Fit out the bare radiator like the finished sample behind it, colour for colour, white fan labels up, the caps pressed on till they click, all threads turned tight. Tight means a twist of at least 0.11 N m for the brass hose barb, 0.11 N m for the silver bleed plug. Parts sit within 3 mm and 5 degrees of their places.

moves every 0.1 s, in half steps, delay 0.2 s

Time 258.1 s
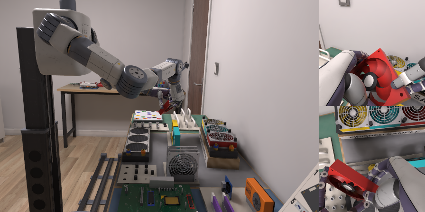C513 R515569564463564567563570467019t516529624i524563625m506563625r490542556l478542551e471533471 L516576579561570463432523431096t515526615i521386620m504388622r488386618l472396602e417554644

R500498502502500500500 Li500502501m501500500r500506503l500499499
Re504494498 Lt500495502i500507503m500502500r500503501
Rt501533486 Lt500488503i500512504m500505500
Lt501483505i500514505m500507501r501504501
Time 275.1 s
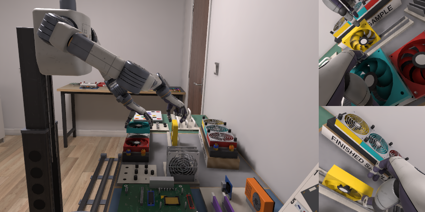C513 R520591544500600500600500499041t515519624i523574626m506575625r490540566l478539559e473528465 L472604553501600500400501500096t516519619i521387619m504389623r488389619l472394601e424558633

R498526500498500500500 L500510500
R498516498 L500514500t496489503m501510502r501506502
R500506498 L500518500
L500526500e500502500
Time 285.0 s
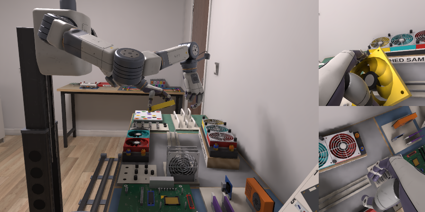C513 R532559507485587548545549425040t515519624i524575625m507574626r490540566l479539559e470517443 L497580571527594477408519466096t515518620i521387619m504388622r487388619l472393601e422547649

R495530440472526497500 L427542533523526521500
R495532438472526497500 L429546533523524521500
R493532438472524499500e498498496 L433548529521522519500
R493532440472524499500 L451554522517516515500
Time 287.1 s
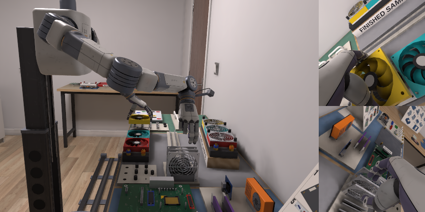C513 R530587473500600500504500400040t515519624i524575625m507574626r490540566l479539559e468524445 L471601583500600500400500498096t515519619i521387620m504389623r487389620l472393601e413540659

Rt500510500i500494500m500494499 L500524500
Rt500503500i500496500m500497499 L500514500
Rt500498500i500499500 L500510500
R498502500t500506498i499495499m499495499r500500499l500500499 L500512500
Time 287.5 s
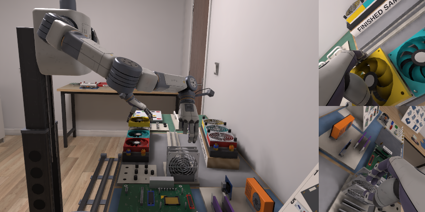C513 R530587473500600500504500400018t515530624i524564626m507564625r490540566l479539559e468524445 L471605583501600502400501500096t515519619i521387620m504389623r487389620l472393601e413541658

R498516500t500502500i500499500m500499500r500500501l500500501 L500514500
R500532500t501508498i500496499m500498499r500500499l500500499e500508506 L498518500
R500540500t500499501i501501500m500502501r500500501l500500501e500510508 L498526500
R500536500i500501500e498512510 L500534500
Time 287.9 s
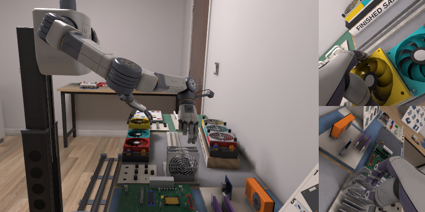C513 R530591473499600500504500400011t515534623i523560625m506560624r490540566l479539559e468525446 L471608583501600502400501500096t515519619i521387620m504389623r487389620l472393601e412542657

R500522500 L500532500
R500508500 L500526500
L500514500
Lt498488503i499509503m500509502r501510503
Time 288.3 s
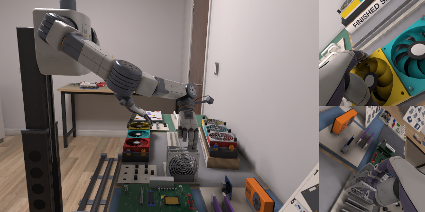C513 R530595473500600500503500400014t515532624i523561625m506561625r490540566l479539560e468527448 L471615583501600502400501500096t515519619i521387620m504389623r487389620l472393601e411544655

hold
hold
Rt500505500i500496500m500496500 Lt499494502i500504502m500504501r500505502
Lt500501500i501500500m501500500r500501500
Rt500505500i500496500m500496500 Lt500502499i500498499m500498499r500498499l500498499
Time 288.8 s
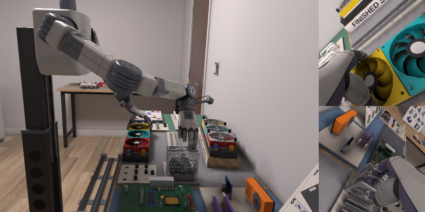C513 R530595473500600499504499400014t515532624i523561625m506561625r490540566l479539560e468527448 L471616583501600502400501500096t515519619i521387619m504388623r487389620l472393601e411545655

Rt500505500i500496500m500497501 Lt499504498i500497497m500496497r500496497l500496497
Rt500504500i500496500m500497501 Lt501508495i500490492m500493494r500485489l500489491
Rt500505500i500495500m500496500 Lt502515487i500486488m500485487r500483486l499487488
Rt500504499i500499500m500499500l500500499 Lt499510491i500490492m500487489r500489490
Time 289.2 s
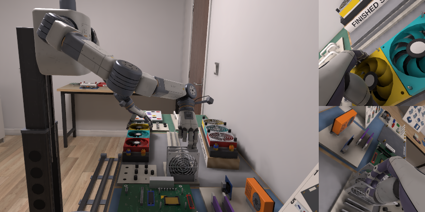C513 R530595473500600499504499400002t515538625i524556625m506556625r490540566l479539560e468527448 L471615583501600502400501500096t515523618i521383617m504385621r487385617l472391599e411545655

Rt501510496i499496498m500497498r500500498l500500498 Lt499504495r500496496
Rt502517493i498494497m500494496r500500497l501500497 Lt499500499i500499500l499496495
Rt502518493i498492497m500492496r500500497
R500492500i498492497r500500497l501501497 L500488500e508492506
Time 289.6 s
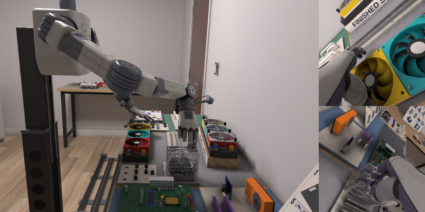C513 R530595473500600500504500400000t515540624i524555625m506555625r490540565l478539559e468527448 L471615583501600502400501500096t515535608i521371607m504371609r487370606l470378587e411545655

R500470500r500500497 L502462500
R502444500r500500497l500500498 L506434496496500500500
R500426500t501516494r500500497l500500498 L509414488492500500500
R493420512506500500500 L517414475484500501500
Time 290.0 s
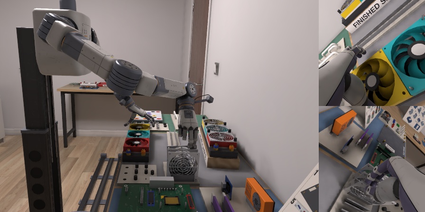C513 R530591473499600500504500400000t516541624i523555625m507555625r490540561l479540555e468524446 L472610583501600502400501500096t515535607i521371608m504371609r487370605l470377586e413542657

R483424535516500499500r500501497l500501498e505462478 L528426463474500499500
R474442557526500501500e507454478 L536438452468498499500
R467464569534500503500e503464480 L540440450464498500500
R463482578538500502500r499501499l500501498e495494488 L540440448464498500500
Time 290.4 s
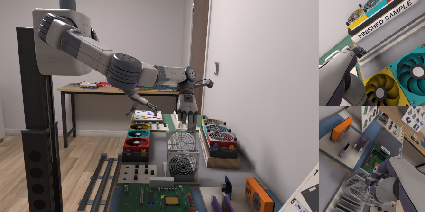C513 R528575478500600508504508400000t515541624i523555625m507555625r490540558l479540553e469517441 L476593576501599487400501499096t515535607i521371608m504371609r487370605l470377586e416539658

R463488580538500502500e492510492 L540442450464498500500
R461488582538500502500 L540442448464498500500
R461488582538500502500t502516494r500501499 L538444450464500500500e524502489
R463488582538500502500 L540444450464500498500e525502485
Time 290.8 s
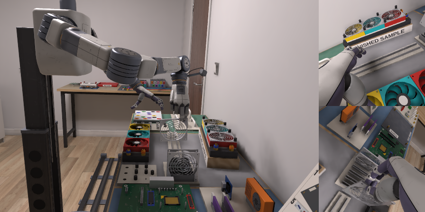C513 R519570498499593537503537407000t515541624i523555625m507555625r490541557l478542551e468517439 L486579563502591459400501497096t515535607i521371608m504371609r487370606l470377586e421539656

R463488580538500502500 L540444450466498497500
R463488578538500500500 L538454442466498499500
R465490576536500500500 L533478433470498499500
R472492557528500501500 L525502431478498499500
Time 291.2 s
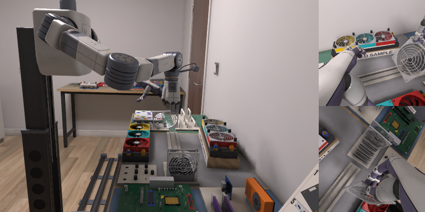C513 R511567514498581558503558419000t515541624i523555625m507555625r490542556l478542551e465523439 L493568552503579439400501497096t515535607i521371608m504371609r487370605l470377586e427542652

R487496527514500501500 L512526443
L502530464
L499518484
hold
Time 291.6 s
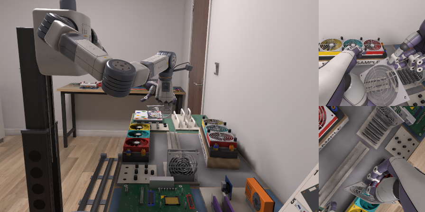C513 R507565524498571571502571429000t515541624i523555625m507555625r490542556l478542551e464526440 L498569539503571430400501496096t515535607i521371608m504371609r487370605l470377586e429550642

Rm498491496r500501500
hold
hold
hold
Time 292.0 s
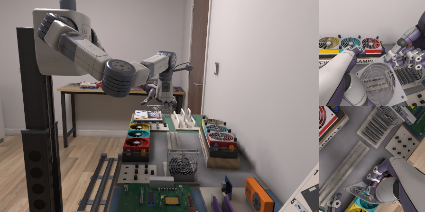C513 R507565524498571571502571429000t515541624i523555625m506555625r490543556l478542551e464526440 L498570538504571430400501496096t515535607i521371608m504371609r487370605l470377586e429550642

L504514494498506496500t500496504i500505504m500504504r500505504l502505506
L507530488496512494500
L505536480t500496504i500505504m500505504r500505504l501505505
L503530474t500497503i500505504m500505504r500504504l500505505
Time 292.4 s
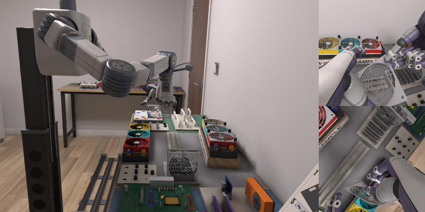C513 R507565524498571571502571429000t515540624i523555625m505554625r490543556l478542551e464526440 L498572537503570429400503499096t515533609i521374610m504373611r487373608l471380590e429550641

L499518480t500497502i500504504m500505504r500504504l500506505
Lt500497502i500505504m500505504r500505504l500505504e504498498
Lt500497502i500506504m500505504r500506504l500505503
Li500507504m500505503r500506504l500504503
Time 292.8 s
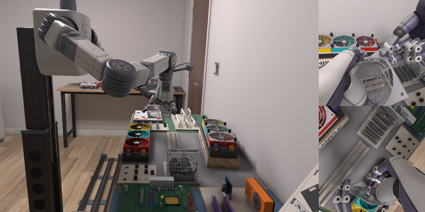C513 R507566524498571571502571429000t515540624i523555625m505554625r490543556l478542551e464526440 L499577533502570428400503501096t515529613i521379615m504379616r487379613l472388597e429552638

Lt500497502i500505504m500505504r500506504l500505504
Lt500496502i500505503m500505503r500506503
Lt500495503i500506504m500505503r500506503l500505503
Lt500495503i500502501m500506503r500505503l500504502
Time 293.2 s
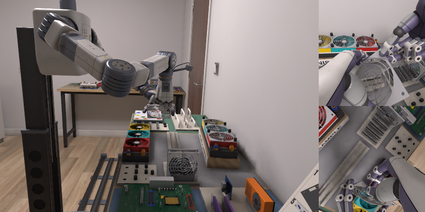C513 R507566524498571570502571429000t515540624i523555625m505554625r490543556l478542551e464526440 L499577533502570428400504501096t515525616i521386620m504385621r487386618l472394601e429552639

Lt500501500m500505503r500504502l500504502
Lt500501499i500502500m500505502r500499500l500505502
L500500500500502500500t499493502i500508503m500500499r500501500l499496498
Ri499492497m500493497 Lt499486505i500509504m500499499r500501500
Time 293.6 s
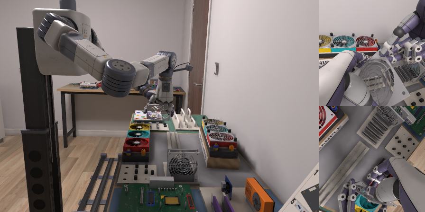C513 R507566524497571570502571429000t515540624i523555625m505554625r490543556l478542551e464526440 L499577533502570428400504501096t516524617i521388622m504391624r487392621l473403606e429552639

Lt498483506i500510504m500501500r500502501
Lt500491503i500506502r500501500l500498499
Lt501505498i500497499m500501500r500499500l500501501
Rt501512495i498493498m500496498 Lt499513495i500487494m500493496r500491495l500495497
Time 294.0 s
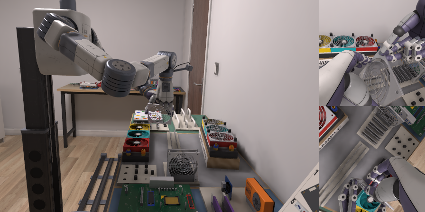C513 R507565524498571571502571429000t516545623i523553625m505550624r490543556l478542551e464526440 L499577533501570428400504501096t514510622i521397625m504392624r488393621l472400605e429552639

Ri498493498 Lt501519491i500480488m500487492r500486491l500482487
Rt501512495i498492497 Lt503511494m500487492
Rt501513495 Lt502505496i501489492r500493495
Lt500501499i501497497l499496496
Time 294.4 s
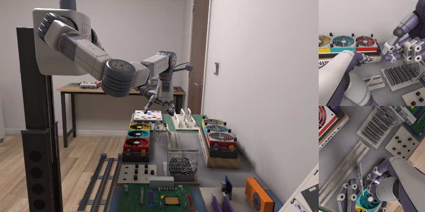C513 R507565524498571571502571429000t516546623i523553625m505550624r490543556l478542551e464526440 L499577533501570428400504502096t515526616i520383618m504383618r487382615l472388597e429552639

hold
Rt500505498i500496499m500499500r500501498l500501499
Rt499499500i500499500m500502501r500501499l500501500 Lt498500499
Rr500499502l501499502 Lt499500499
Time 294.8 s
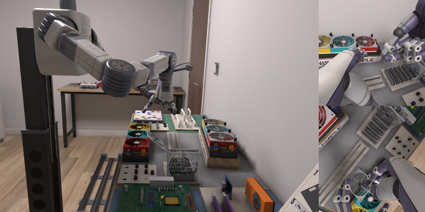C513 R507565524498571571502571429000t516546623i523553625m505550624r490543556l478542551e464526440 L499577533501570428400504502096t516529614i521378613m504377615r487378612l472383592e429552639

Rr500498503l501498503
Ri500498499m501500500r500499503l501499503
Rt499502499r500499502l500499502
Rm500499500r500500502
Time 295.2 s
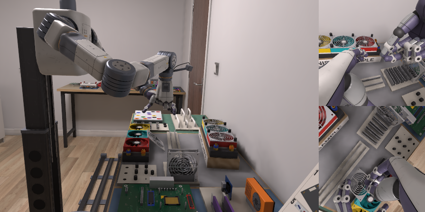C513 R507565524498571571502571429000t516544623i524554626m505552625r490542558l479541552e464526440 L499577533501570428400504502096t515528613i521378613m504377615r487378612l472383592e429552639

L500502500500502500500i500499499r500501501l500499499
Rt499498500i499500500m500502500r500500502l501500502 L498510504500516500500t500496502i500501500m500501500
Rt499492501i500505500m500507500r500498503l500500502 L498520508502530498500t500499501i500501502m500501501
Rt499489501i501508500m501510501r500498504 L501522512502536498500t500498501i499500500
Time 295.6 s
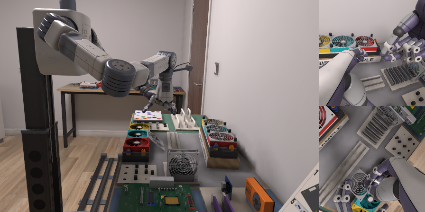C513 R507565524498571571502571429000t516543623i524553625m506552625r490542560l479540554e464526440 L498578533498570428400504507096t515528614i521378613m504378615r487378612l472383592e431550640

Rt499491501i500507500l500500502 L501522512502538500500t500494503i500502501m500502501
Rt500495500r500500502 L501520512502536500500t500501499i500501500m500501500
Rr500500502l500500502 L499518512502532500500
Ri500501500l500500502 L498518510502528500500m500499500
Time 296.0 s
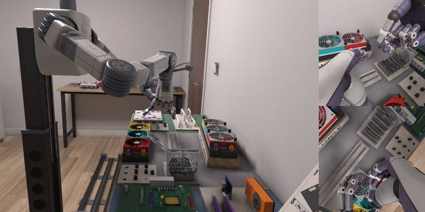C513 R507566524498571571502571429013t514533624i524561625m507561626r490540564l478540557e464526440 L497583536479571432406504533096t515524616i521380614m504379616r487379612l472383592e443535646

L502516510502524500500e536458494
Rr500501500l501499501 L502514508502522500500
L496516506502526500500
R500500500 L496518508502532498500
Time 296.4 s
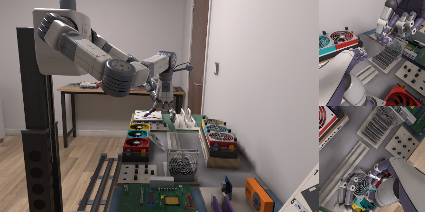C513 R507565524498571571502571429014t515532624i524562625m507561626r490540566l479540559e464526440 L497587538468572439413504550096t515526614i521380614m504378616r487379612l472383592e450526646

L496522508502538498500
L496522508502540498500
L496522508500538498500
L498522508502538500500
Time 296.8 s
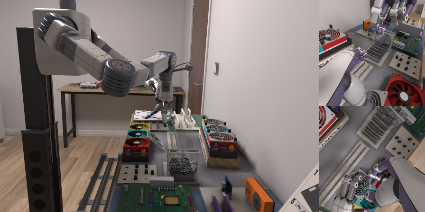C513 R507565524498571571502571429014t515532624i524562625m507561626r490540566l479539559e464526440 L496591540454573450430504571096t515526614i521380614m504378616r487379612l472383592e450533640

L496524508502538500500
L498522508502538498500
L496524508502538498500
L496522508504538498500e532496451
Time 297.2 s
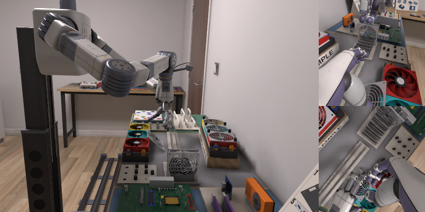C513 R507565524498571571502571429014t515532624i524562625m507561626r490540566l479539559e464526440 L494596543442574465452504588096t515526614i521380614m504378616r487379612l472383592e454537631

L496526508504538498500e532494447
L498526508502538498500
L496532506502534500500
L496540504504526500500
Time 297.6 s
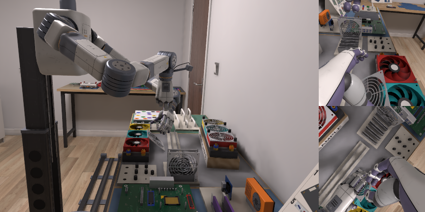C513 R507566524498571571502571429014t515532624i524562625m507561626r490540566l479539559e464526440 L493601545436575484478503598096t515526614i521380614m504378616r487379612l472383592e460536620

L498540504502516500500
L498524502
hold
hold
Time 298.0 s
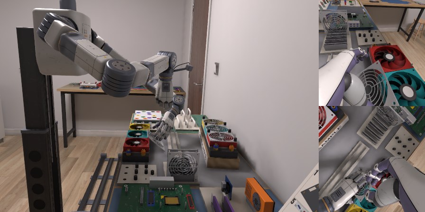C513 R507566524498571571502571429014t515532624i524562625m507561626r490540566l479539559e464526440 L493609546434575493491502600096t515526614i521380614m504378616r487379612l472383592e462538609

hold
hold
L512518501
L518536503502502498500
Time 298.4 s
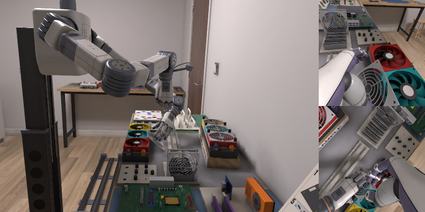C513 R507565524498571571502571429014t515532624i524562625m507561626r490540566l479539559e464526440 L493609546434575493491502600096t515526614i521380614m504378616r487379612l472383592e462538609

L510540502
L500534500
L492528498
L486522499
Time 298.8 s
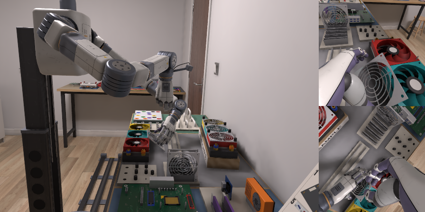C513 R507566524498571571502571429014t515532624i524562625m507561626r490540566l479539559e464526440 L495616547435576494492501600096t515526614i521380614m504378616r487379612l472383592e463539598

L490512500
hold
hold
Lt501498502i500502503m500505504r500505504l500505505
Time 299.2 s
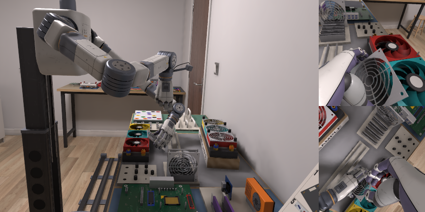C513 R507565524498571571502571429014t515532624i524562625m507561626r490540566l479539559e464526440 L493619547435576494492501600096t515526614i521380614m504378616r487379612l472383592e462541597

L500500500t501495504
Lt500495503i500505503m500506503r500506504l500505504
Li500508504m500506503r500506504l500507505
Li500506504m500506504r500506503l500509506
Lt500498501i500499500r500506503
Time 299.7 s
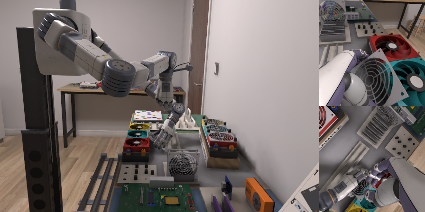C513 R507565524498571571502571429014t515532624i524562625m507561626r490540566l479539559e464526440 L493619547435576494492501600096t515522618i521383618m504385620r488385617l472391599e462541597

Lt500502499m500505503r500502501l500504502
Lt500503498m500506502l500504502
Li500499499m500506501l500502501
Lt500497502i500503502m500501500r500502500l500496498
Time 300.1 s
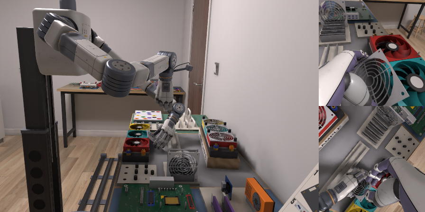C513 R507565524498571571502571429014t515532624i524562625m507561626r490540566l479539559e464526440 L493619547435576494492501600096t515523617i521384618m504391624r488389619l472400604e462541597

Lt500492504i500506503m500501500r500502501
Lt500488505i500507503m500502500
Lt500491503m500504501r500502501
Lt499493502i500506502m500505501r500505501
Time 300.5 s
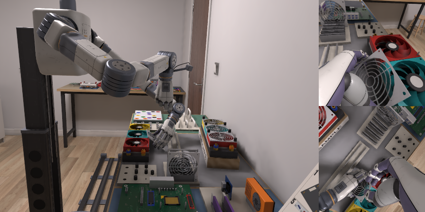C513 R507565524498571571502571429014t515532624i524562625m507561626r490540566l479539559e464526440 L493619547435576494492501600096t515521619i521386620m504393624r488390620l472397603e462541597

hold
Lt498495501r500504501
Lr500503501
hold
L500492500
R500496496 L500480500t497495501
